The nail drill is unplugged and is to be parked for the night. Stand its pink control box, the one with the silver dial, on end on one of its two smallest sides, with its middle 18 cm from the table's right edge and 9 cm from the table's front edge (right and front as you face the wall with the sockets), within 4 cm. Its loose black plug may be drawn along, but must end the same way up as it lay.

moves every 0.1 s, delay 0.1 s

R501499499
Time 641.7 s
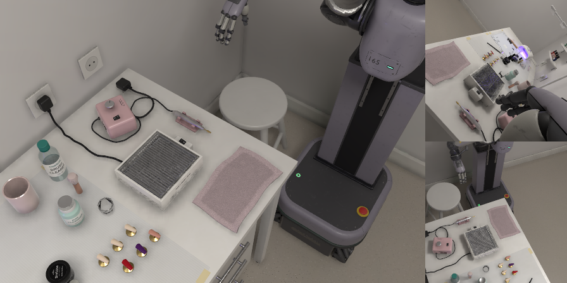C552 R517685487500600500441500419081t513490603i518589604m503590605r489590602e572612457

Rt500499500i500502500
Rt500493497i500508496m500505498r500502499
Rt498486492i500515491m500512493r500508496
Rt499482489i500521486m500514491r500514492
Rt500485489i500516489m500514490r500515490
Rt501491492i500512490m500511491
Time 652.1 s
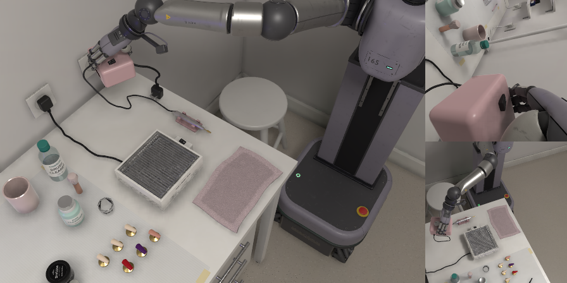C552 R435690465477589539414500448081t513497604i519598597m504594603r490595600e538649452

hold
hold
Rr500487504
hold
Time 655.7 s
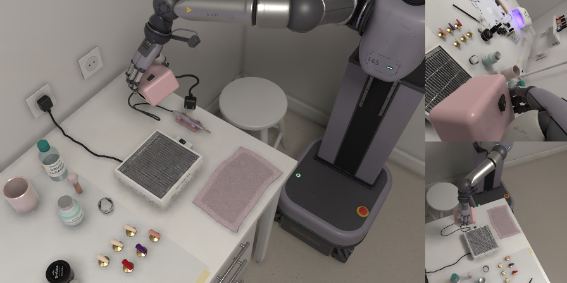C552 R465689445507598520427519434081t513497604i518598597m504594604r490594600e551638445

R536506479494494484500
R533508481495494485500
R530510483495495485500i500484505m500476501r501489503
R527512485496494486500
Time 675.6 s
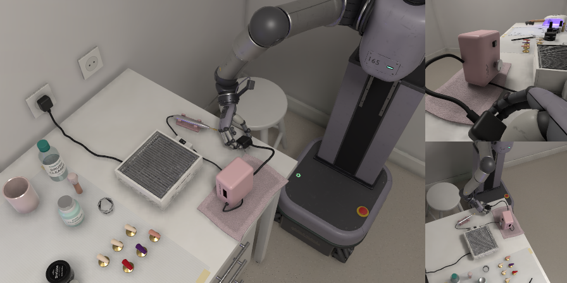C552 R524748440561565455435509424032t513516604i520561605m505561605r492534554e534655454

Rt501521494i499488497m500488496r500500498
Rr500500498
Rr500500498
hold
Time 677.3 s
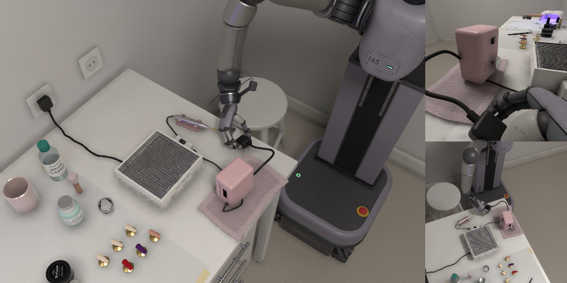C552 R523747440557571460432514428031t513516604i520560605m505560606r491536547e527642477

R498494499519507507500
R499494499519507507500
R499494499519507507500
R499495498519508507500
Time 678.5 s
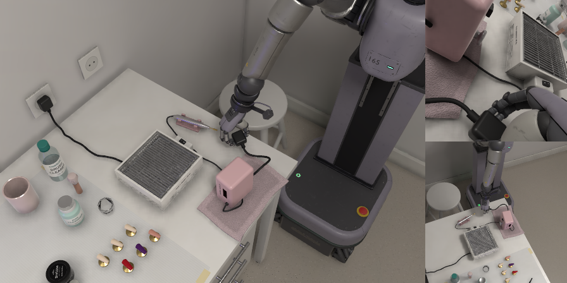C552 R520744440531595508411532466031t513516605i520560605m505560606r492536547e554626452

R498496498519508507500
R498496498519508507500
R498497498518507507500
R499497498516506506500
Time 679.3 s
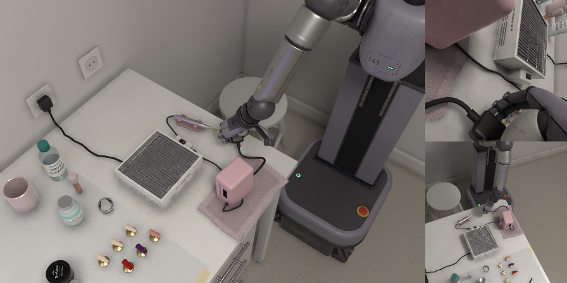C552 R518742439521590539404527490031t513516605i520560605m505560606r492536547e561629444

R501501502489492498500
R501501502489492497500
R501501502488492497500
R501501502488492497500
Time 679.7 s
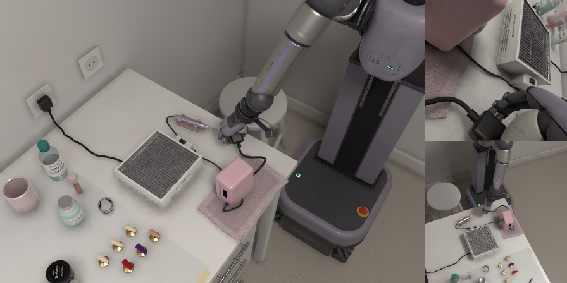C552 R518743440521593530406528478031t513516605i520560605m505560606r492536547e562628445

R501501502488492497500
R501502502489493497500t504522494
R501502502489493497500
R500502502489492498500e499508495
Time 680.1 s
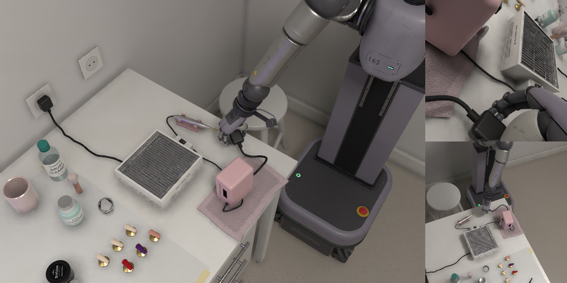C552 R518743440522596518410528466031t513516605i520560605m505560606r492536547e562628445

R501502503488492498500
R501502502488492497500
R501501502488493497500
R501502502488492497500
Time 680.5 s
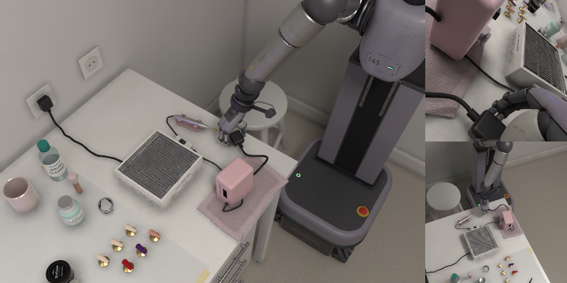C552 R518744440524597507415525453031t515516605i520560605m505560606r492536547e560631444

R501502502488492497500
R501502502489492497500
R500502502489492497500
R500502502489492498500
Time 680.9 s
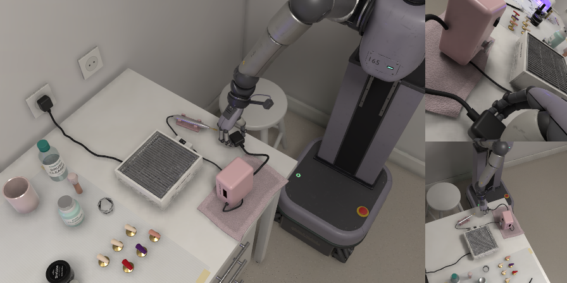C552 R518745441528596495421521442031t515516605i520560605m505560605r492536547e553633447

R500502502489493498500
R501501502490494498500t501522494
R501500502493496498500
hold
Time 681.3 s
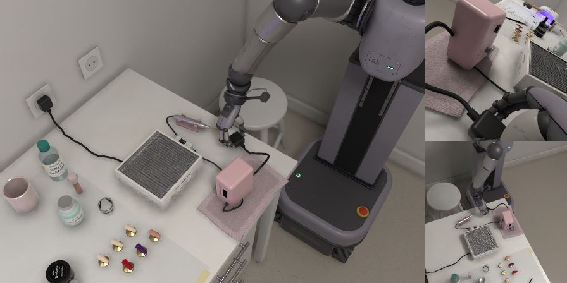C552 R518746441532594486427515433031t515516605i520560605m505560605r492536547e546635451

hold
hold
R501500500t500518496i499491498m500492497
Rt500507499i499497500m500497499
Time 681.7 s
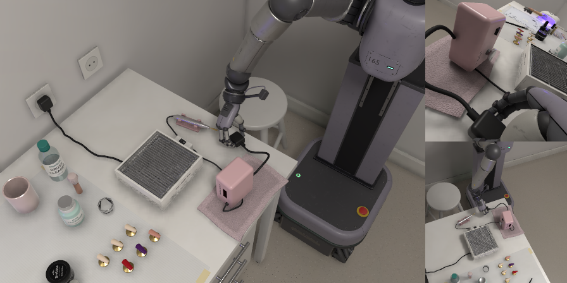C552 R518746441533593483429513431031t515516605i520560605m505560605r492536547e544636452

Rt500499500i500501500m500501500
Rt500498500i500502500m500502500
Rt500497500i500503500m500503500
R501499500500499500500t500496500i500504500m500504500
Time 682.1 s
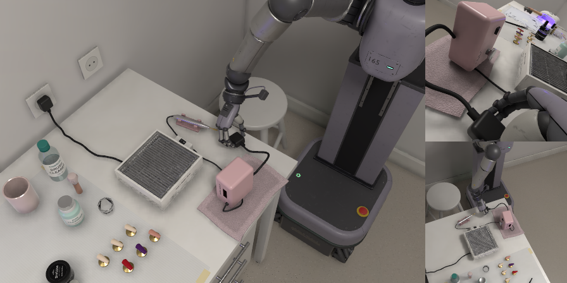C552 R518747441533593483428513431035t515514605i520563605m506562606r492536547e544636452

Rt499490500i500511500m500511500r500499503
Rt498489500i500512500m500513500r500499504
Rr500499504
Rr500499505
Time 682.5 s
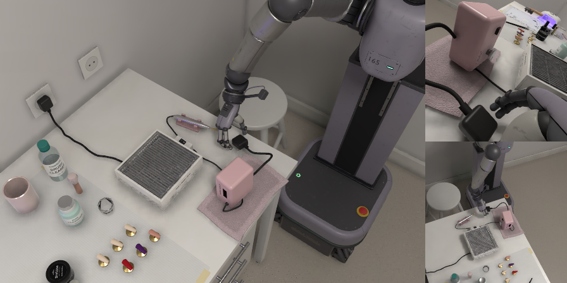C552 R518747441533593483429513431056t514505605i520574605m506573606r492535550e544636453

R501498500r500499504
R498489501e505493500
R494478503i500501500m500501500r500500502
R490467505
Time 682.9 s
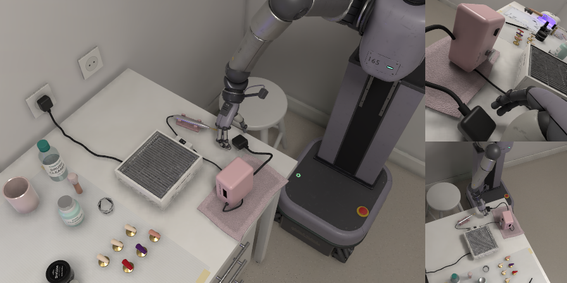C552 R518745442533593484429513431062t513502605i520576605m506576606r492534554e544635453

R489461506t499496500i500504500m500504500
R490455505i500505500m500504500
R492449504i500504500
R494444504t500493500i500507500m500508500
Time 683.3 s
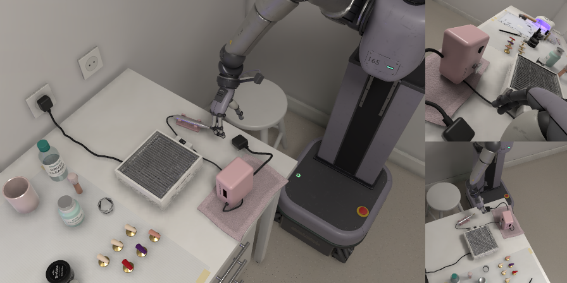C552 R514731443533593483429513431069t512498605i520580605m506580606r492534555e549626456

R496442503t500496500i500504500m500504500
R498449502t500493499i500507499m500508500
R499459501
R499475501
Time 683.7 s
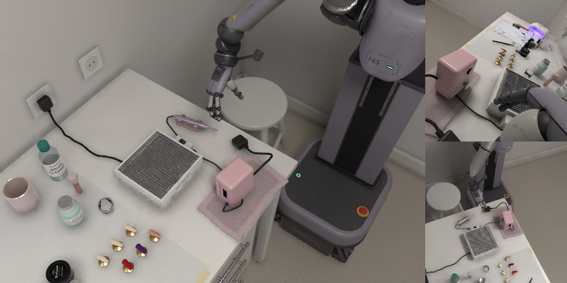C552 R512712444533593483429513431081t512492604i520587605m506587606r492534555e560615461

hold
hold
hold
hold
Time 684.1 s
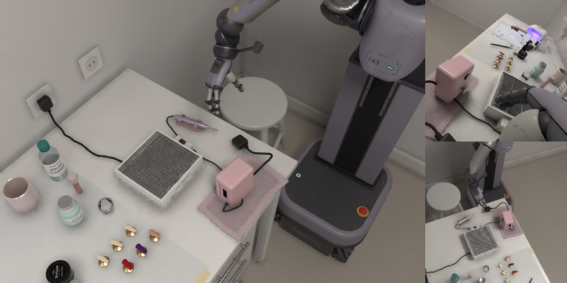C552 R512708445534593483429513431081t512490603i520589604m506589606r492534555e563613461

hold
hold
hold
hold
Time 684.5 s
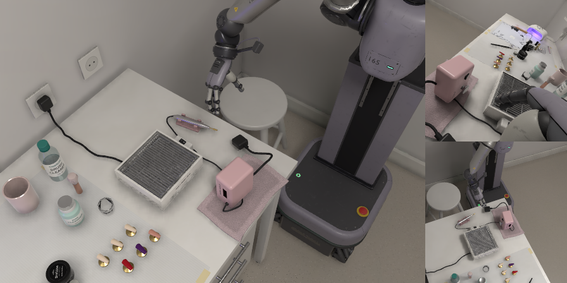C552 R512708445533593483429513431081t512490603i520589604m506589606r492534555e563613461

hold
hold
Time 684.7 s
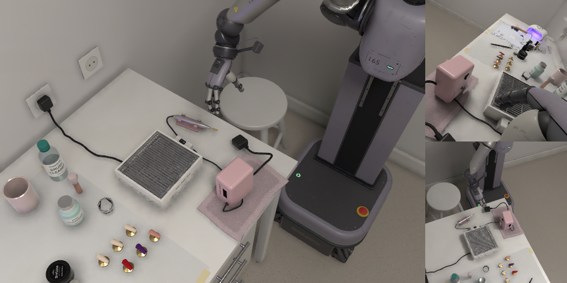C552 R512708445534593483429513431081t512490603i520589604m506589606r492534555e563613461

hold
hold
hold
hold
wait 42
done
